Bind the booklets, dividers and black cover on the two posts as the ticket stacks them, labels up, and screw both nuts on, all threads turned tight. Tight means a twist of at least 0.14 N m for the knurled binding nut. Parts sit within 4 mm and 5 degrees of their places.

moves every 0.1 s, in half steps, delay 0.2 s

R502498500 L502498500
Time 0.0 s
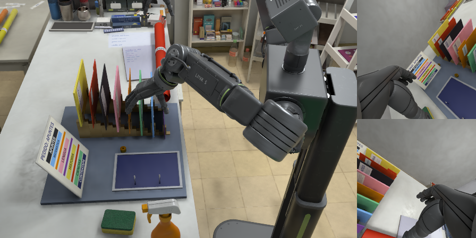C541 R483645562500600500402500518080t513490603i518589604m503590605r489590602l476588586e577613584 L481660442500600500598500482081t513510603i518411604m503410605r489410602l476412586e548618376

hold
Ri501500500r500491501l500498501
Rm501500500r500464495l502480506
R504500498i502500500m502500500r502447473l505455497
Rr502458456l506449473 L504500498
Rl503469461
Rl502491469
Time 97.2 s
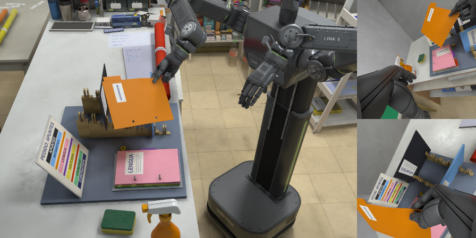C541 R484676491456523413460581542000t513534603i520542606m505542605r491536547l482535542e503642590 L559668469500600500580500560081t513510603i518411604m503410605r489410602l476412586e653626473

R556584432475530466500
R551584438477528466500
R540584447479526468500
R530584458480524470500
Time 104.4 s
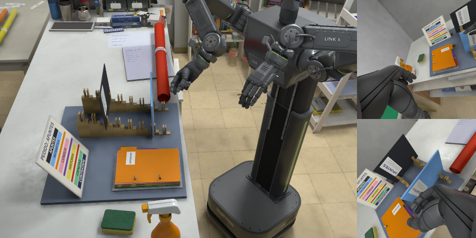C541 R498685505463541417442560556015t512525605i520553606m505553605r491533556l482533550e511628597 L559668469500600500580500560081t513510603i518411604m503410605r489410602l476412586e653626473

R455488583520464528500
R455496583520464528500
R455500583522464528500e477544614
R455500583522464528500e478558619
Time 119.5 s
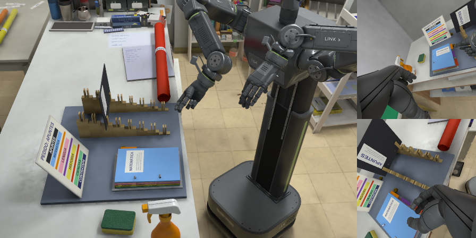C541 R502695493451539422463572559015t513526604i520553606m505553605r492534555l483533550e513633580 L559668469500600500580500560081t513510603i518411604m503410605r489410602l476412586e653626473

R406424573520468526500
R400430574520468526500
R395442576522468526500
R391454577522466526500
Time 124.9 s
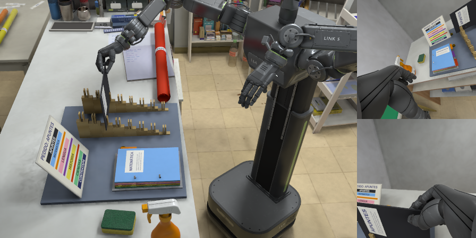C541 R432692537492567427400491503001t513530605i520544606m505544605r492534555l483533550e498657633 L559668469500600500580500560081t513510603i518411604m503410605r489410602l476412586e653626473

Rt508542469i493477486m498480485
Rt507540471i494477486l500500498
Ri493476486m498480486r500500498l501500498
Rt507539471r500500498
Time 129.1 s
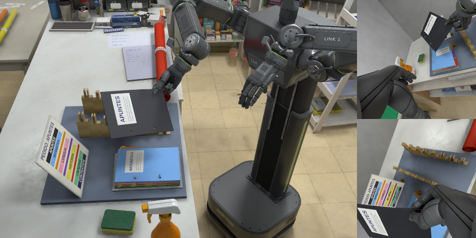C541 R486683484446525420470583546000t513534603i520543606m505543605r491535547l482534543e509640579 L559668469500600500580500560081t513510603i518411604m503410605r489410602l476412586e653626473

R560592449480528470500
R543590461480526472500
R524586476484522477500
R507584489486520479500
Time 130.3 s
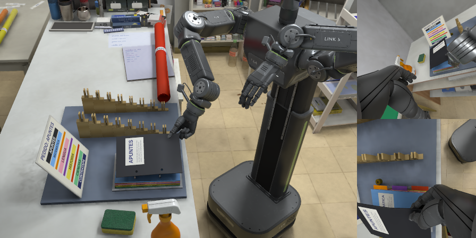C541 R495716473432529432509595531000t513534603i520542605m505543605r491535547l482535542e512660563 L559668469500600500580500560081t513510603i518411604m503410605r489410602l476412586e653626473

hold
hold
hold
R500498506
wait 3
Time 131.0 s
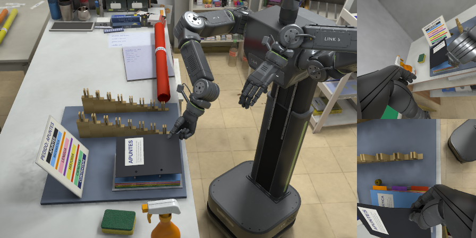C541 R495717473432529433509595531000t513534603i520542605m505543605r491535547l482535542e511660563 L559668469500600500580500560081t513510603i518411604m503410605r489410602l476412586e653626473

hold
R496502506
R491504507
R491508507
R494510505
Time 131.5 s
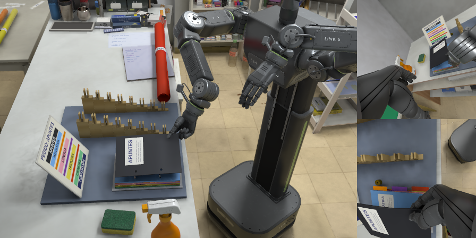C541 R494717474432529433509595531000t513534603i520542605m505543605r491535547l482535542e511660563 L559668469500600500580500560081t513510603i518411604m503410605r489410602l476412586e653626473

R498514504
R500516504
R502516504502500500500
R502514502506502498500
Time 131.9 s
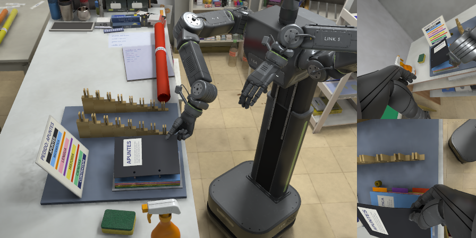C541 R493719474432529433509595531000t513534603i520542605m505543605r491535547l482535542e511661563 L559668469500600500580500560081t513510603i518411604m503410605r489410602l476412586e653626473

R502512502510502497500
R504512502512502497500
R504512502512502495500
R504512502512502495500
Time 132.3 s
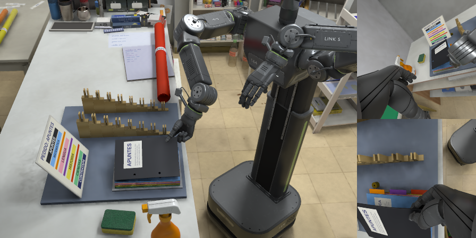C541 R493721474432532434511593535000t513534603i520542605m505543605r491535547l482535542e511662562 L559668469500600500580500560081t513510603i518411604m503410605r489410602l476412586e653626473

R502508502510502497500i492474483r500501500
hold
hold
hold
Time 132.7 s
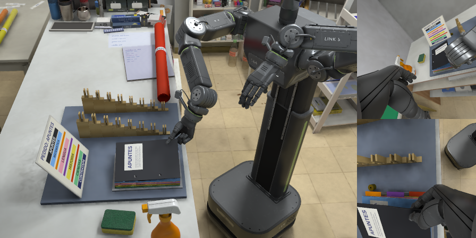C541 R494724474432538437513590541000t513534603i520542605m505543605r492536547l482535542e513664560 L559668469500600500580500560081t513510603i518411604m503410605r489410602l476412586e653626473

hold
R500500504t504522489i496486493m499489494
R500502504t501500500i500499500m500499500
R502504504t500499500i500501500m500501500
R502506504t500499500i500501500m501502500
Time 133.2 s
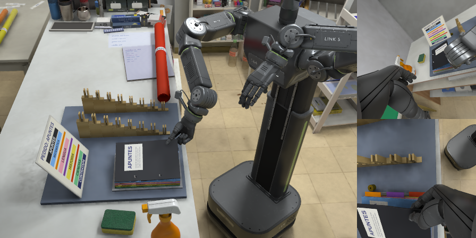C541 R494724474432538438513590541000t513533604i520543606m505543605r492536547l482535542e513664559 L559668469500600500580500560081t513510603i518411604m503410605r489410602l476412586e653626473

R505508506t500499499i500504500m500502499
R509508511500500498500t500499499i500504500m500503500
R517504515t500495500i501512499m500507500r500499503l500499502
R522502520t500494500i500510497l500499504
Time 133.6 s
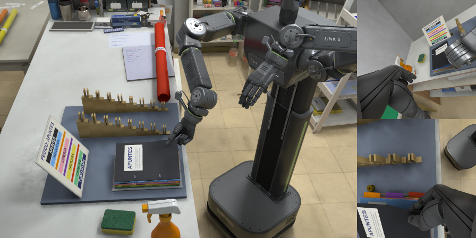C541 R494725474432538438513590541002t513529604i520543606m505546605r492536547l482535542e513665559 L559668469500600500580500560081t513510603i518411604m503410605r489410602l476412586e653626473

R530498525t500496500i500510498m500505500r500498506l500499503
R536498527t500499500i500504500r500500503l501499505
R534498521t500501501i500500502r500500503
R529500510i500498501r500500502
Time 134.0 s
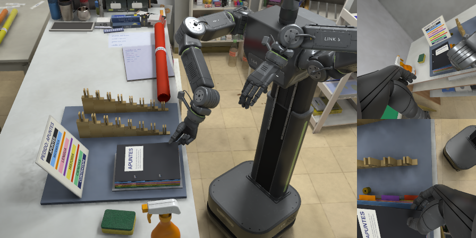C541 R498726477432539438514590541016t513524604i520554604m505552605r492534552l482534546e512663561 L559668469500600500580500560081t513510603i518411604m503410605r489410602l476412586e653626473

R527502494
R528506478r500500501l500500501e516526477
R531508460r500500501e525546464
R530512446e534562457
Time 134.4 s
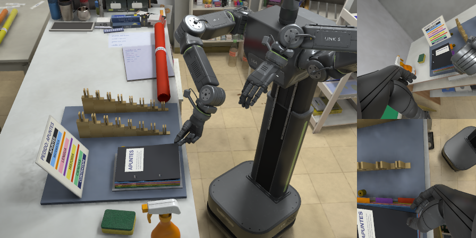C541 R503726478432539438514590541015t513525605i520553606m505553605r492535554l482533549e513664560 L559668469500600500580500560081t513510603i518411604m503410605r489410602l476412586e653626473

R529512438500500500500r500499501e542570453
R526514432i497492499e548568452
R517514443i498493498e543556463
R513510463i500499499e532538477
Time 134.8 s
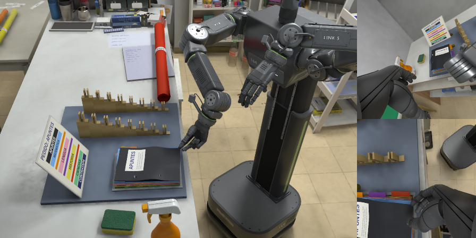C541 R507727470432539438514590542016t513525605i521556606m505553605r492534555l482533550e519673553 L559668470500600500580500560081t513510603i518411604m503410605r489410602l476412586e653626473

Ri500501500
hold
hold
hold
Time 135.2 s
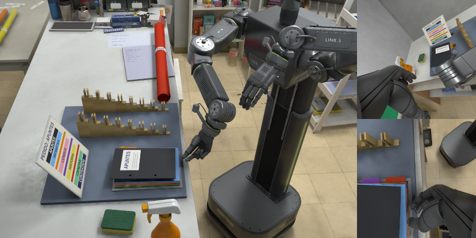C541 R509729463432540438514590542015t513525605i520553605m505553605r492534555l482533550e523678550 L559668468500600500580500560081t513510603i518411604m503410605r489410602l476412586e653626473

hold
R500500500
hold
R498498504
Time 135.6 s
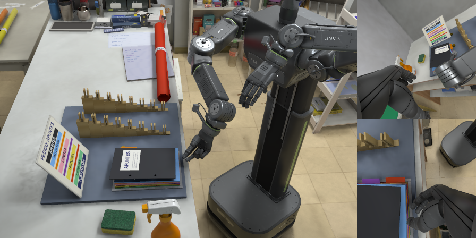C541 R509729463432539438514590542015t513525605i520553605m505553605r492534555l482533550e523678550 L559668469500600500580500560081t513510603i518411604m503410605r489410602l476412586e653626473

R492498503
R488498503
R484498503
R486498505
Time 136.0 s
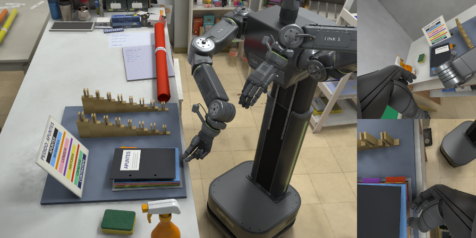C541 R508729463432539438514590542015t513525605i520553605m505553605r492534555l482533550e523678550 L559668469500600500580500560081t513510603i518411604m503410605r489410602l476412586e653626473

R488498505
R492498505
R494498505
hold
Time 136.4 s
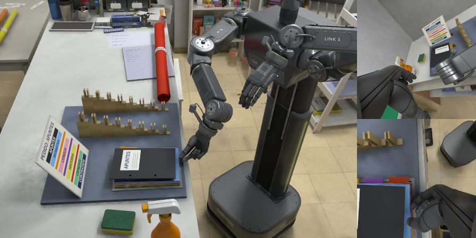C541 R506729463432539438514590542015t513525605i520553605m505553605r492534555l482533550e522678550 L559668469500600500580500560081t513510603i518411604m503410605r489410602l476412586e653626473

hold
hold
R506498504
R513494509
R522484522
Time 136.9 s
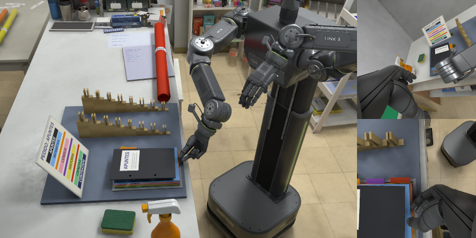C541 R505729463432539438514590542015t513525605i520553605m505553605r492534555l482533550e522678550 L559668469500600500580500560081t513510603i518411604m503410605r489410602l476412586e653626473

R527468536
R527448558
R526430576e452438548
R518414594e451408560
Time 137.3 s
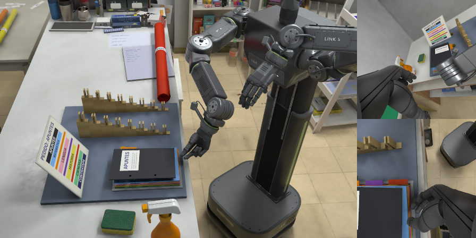C541 R509727466432539438514590542015t513525605i520553605m505553605r492534555l482533550e518675553 L559668469500600500580500560081t513510603i518411604m503410605r489410602l476412586e653626473

R513404605e460378569
R511400611e474360578
R511398613e489352585
R511398615e507350591
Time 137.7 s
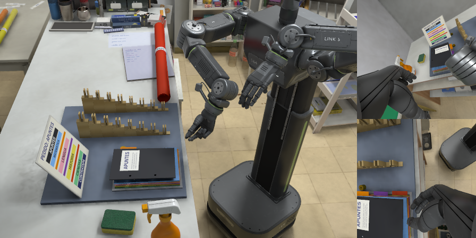C541 R512713480432538437513590541015t513525605i520553605m505553605r492534555l482533550e511658564 L559668469500600500580500560081t513510603i518411604m503410605r489410602l476412586e653626473

R509398615e522352598
R509402611e538360599
R508408603e546376598
R507424585e541408586
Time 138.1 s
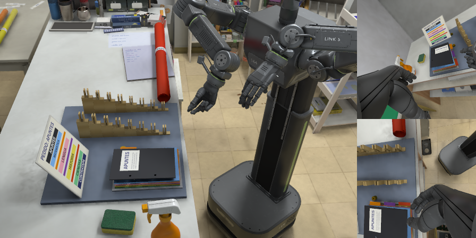C541 R513697498432538437513590541015t513525605i520553605m505553605r492534555l482533550e513634579 L559668469500600500580500560081t513510603i518411604m503410605r489410602l476412586e653626473

R505440567e535434567
R505462543
hold
hold
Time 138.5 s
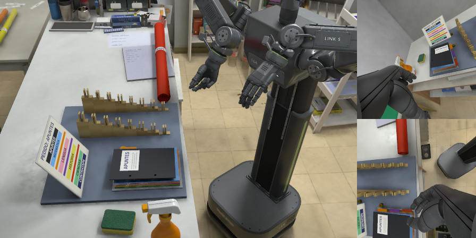C541 R514685511432539438513590541015t513525605i520553605m505553605r492534555l482533550e519621591 L559668469500600500580500560081t513510603i518411604m503410605r489410602l476412586e653626473

hold
hold
hold
B501501500
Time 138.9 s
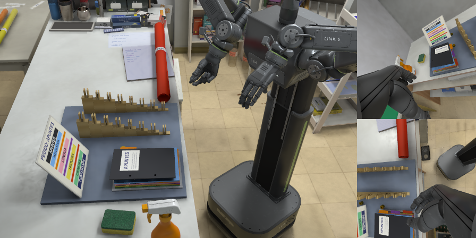C541 R514684512432539438514590542015t513525605i520553605m505553605r492534555l482533550e519621592 L559668469500600500580500560081t513510603i518411604m503410605r489410602l476412586e653626473

B506505501
B514512504
B525520507
B534528509
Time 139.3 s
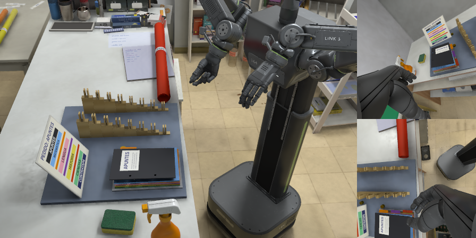C541 R514683510432539437514590541015t513525605i520553605m505553605r492534555l482533550e518621588 L559668467500600500580500560081t513510603i518411604m503410605r489410602l476412586e653626470

B541534510
B545538511
B548540512
B547539512
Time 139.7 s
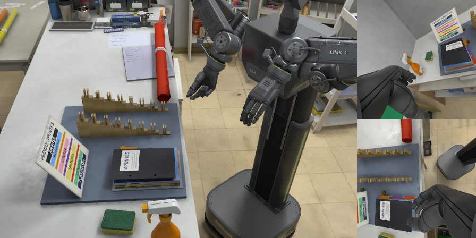C541 R511684484434539436513590542015t513525605i520553605m505553605r492534555l482533550e513621564 L557668442500600500578500563081t513510603i518411604m503410605r489410602l476412586e651626449

B544536512
B538532510
B531526508
B522519505
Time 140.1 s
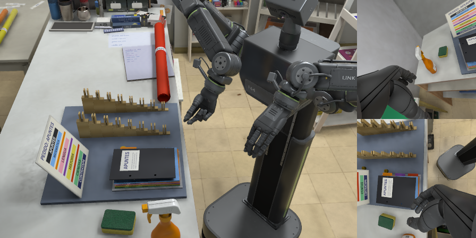C541 R509684455436539434511590543015t513525605i520553605m505553605r492534555l482533550e508620536 L556669415500600500576500565081t513510603i518411604m503410605r489410602l476412586e650626427

B512510503
hold
hold
hold
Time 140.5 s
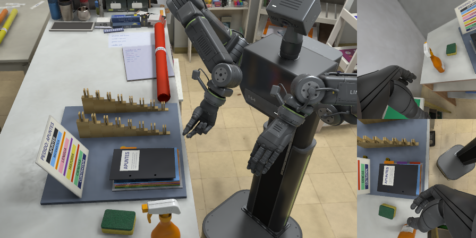C541 R508684446437539433511590543015t513525605i520553605m505553605r492534555l482533550e507620528 L556668406500600500575500566081t513510603i518411604m503410605r489410602l476412586e650626419

hold
hold
hold
hold
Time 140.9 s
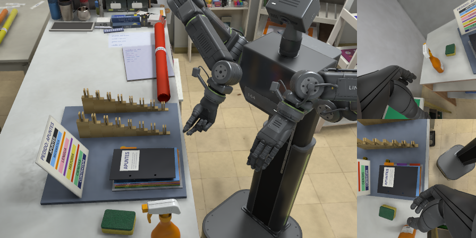C541 R508684447437539433511590543015t513525605i520553605m505553605r492534555l482533550e507621527 L556668408500600500575500566081t513510603i518411604m503410605r489410602l476412586e650626419

hold
hold
hold
hold
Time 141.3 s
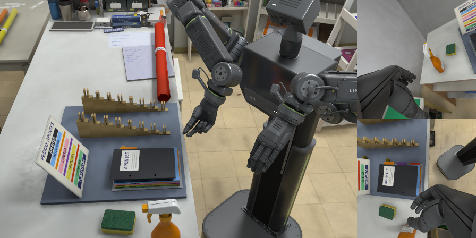C541 R508684447437539433511590543015t513525605i520553605m505553605r492534555l482533550e507620527 L556668407500600500575500566081t513510603i518411604m503410605r489410602l476412586e650626419

hold
R502500502
R508504503498502494500
R518512503497504482500e498502498
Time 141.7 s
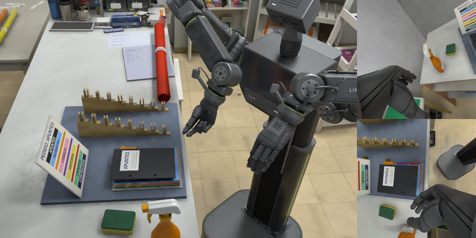C541 R508684447437539433511590543015t513525605i520553605m505553605r492534555l482533550e507621527 L556668407500600500575500566081t513510603i518411604m503410605r489410602l476412586e650626419

R530522498497506468500e498502498
R545528494494510453500e498502498
R561532487489516437500e496506496
R578530478484524422500e494506496
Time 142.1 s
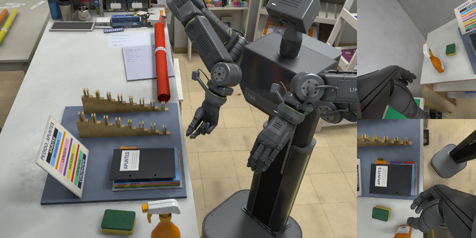C541 R513687446441547434525588541015t513525605i520553605m505553605r492534555l482533550e507621527 L556668407500600500575500566081t513510603i518411604m503410605r489410602l476412586e650626419

R591520469479534408500e494508496
R598500454474544396500e493510493
R596476436467556387500e491512493
R581450414462568380500e491512493
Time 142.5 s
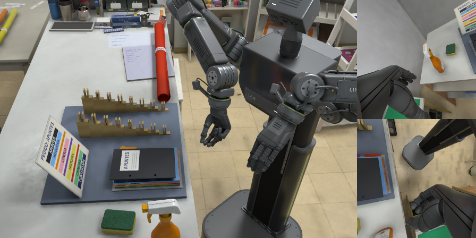C541 R527692442457565437567569525015t513525605i520553605m505553605r492534555l482533550e507621526 L556668407500600500575500566081t513510603i518411604m503410605r489410602l476412586e650626419

R553428398458582378500e489514493
R511408385454598376500e489514493
R462398380454612378500e487516493
R407398386455626382500
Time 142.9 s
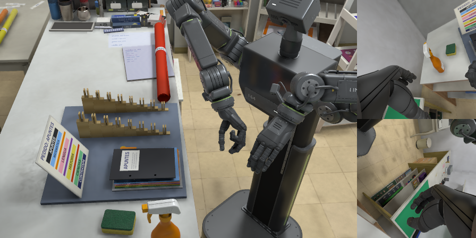C541 R538683426477573436597513479015t513525605i520553605m505553605r492534555l482533550e506622525 L556668407500600500575500566081t513510603i518411604m503410605r489410602l476412586e650626419

R357414404461638388500e487516493
R319438433468646395500e487516491
R294470471478650402500e489516491
R288506511489650411500e489516491
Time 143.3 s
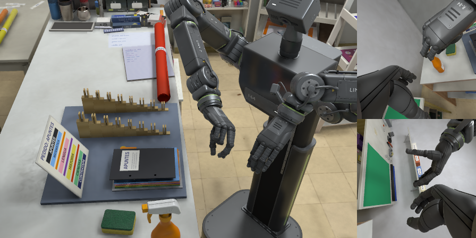C541 R520668409477574436548452427015t513525605i520553605m505553605r492534555l482533550e505624524 L556668407500600500575500566081t513510603i518411604m503410605r489410602l476412586e650626419

R299538550499648418500e491514491
R325562582508642424500
R359576605518632431500
R398582618523620436500
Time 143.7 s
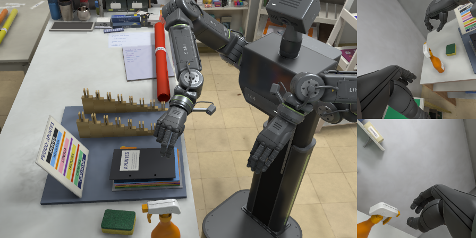C541 R488672413471585456458447426015t513525605i520553605m505553605r492534555l482533550e503626523 L556668407500600500575500566081t513510603i518411604m503410605r489410602l476412586e650626419

R434580621529606442500e499508490
R462572615530592448500e501506488
R484560603530576456500e501506488
R499546586527560464500e501506490
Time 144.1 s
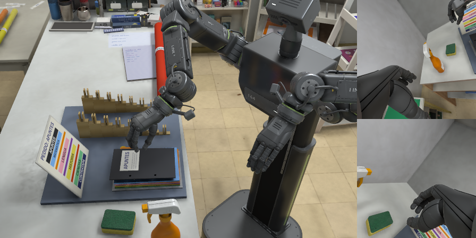C541 R474685432483597482410478463015t513525605i520553605m505553605r492534555l482533550e502627522 L556668407500600500575500566081t513510603i518411604m503410605r489410602l476412586e650626419

R507534567522546472500
R508522547518530481500
R506512529511518489500
hold
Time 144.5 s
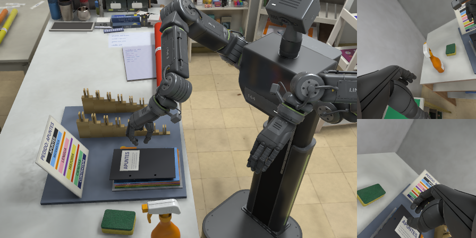C541 R475691444498600498401497489015t513525605i520553605m505553605r492534555l482533550e502628522 L556668407500600500575500566081t513510603i518411604m503410605r489410602l476412586e650626419

hold
R502498504
hold
hold
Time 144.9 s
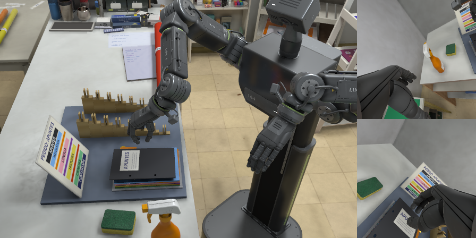C541 R475692445500600500400500493015t513525605i520553605m505553605r492534555l482533550e502628521 L556668407500600500575500566081t513510603i518411604m503410605r489410602l476412586e650626419

R502508504t500496500i500503500m500504501
R502518504498500500500t500491500i500509500m500509501
R502536504496500500500m500508500
R500554504494500500500
R500572504492500499500e485522489
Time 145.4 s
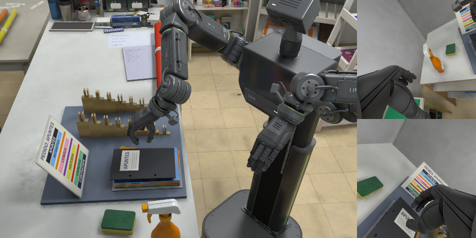C541 R475694445500600500400500493029t513519605i520560605m505560606r492534555l482533550e501629521 L556668407500600500575500566081t513510603i518411604m503410605r489410602l476412586e650626419

R500586504492500499500e481530486
R502592504492500499500e471546490
R502596504492500499500e467556489
R502590504492500499500e469554491
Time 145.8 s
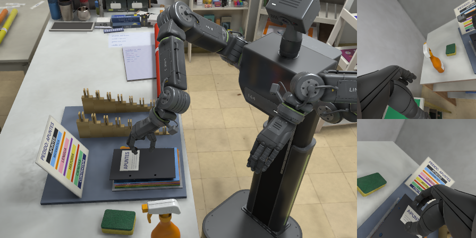C541 R475707445500600496400500493033t512517605i520562605m505562605r492534555l482533550e498634520 L556668407500600500575500566081t513510603i518411604m503410605r489410602l476412586e650626419

R502578504492500499500e470552494
R502560504e474546496
R502544504496500500500e478540500
hold
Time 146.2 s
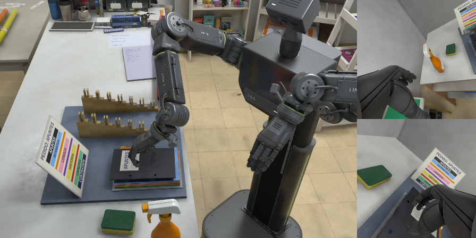C541 R475720445501600492400500493033t512517605i520562605m505562605r492534555l482533550e493642519 L556668407500600500575500566081t513510603i518411604m503410605r489410602l476412586e650626419

R500512504498500500500
hold
hold
hold
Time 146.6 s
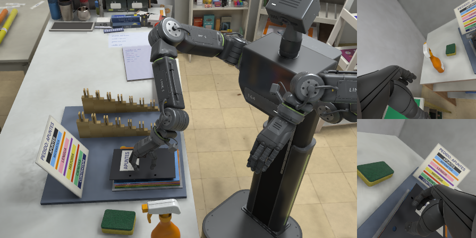C541 R475724445501600491400500493033t512517605i520562605m505562605r492534555l482533550e492645519 L556668407500600500575500566081t513510603i518411604m503410605r489410602l476412586e650626419

R502502502
R500506502
R500512502
R500516502
R502516504
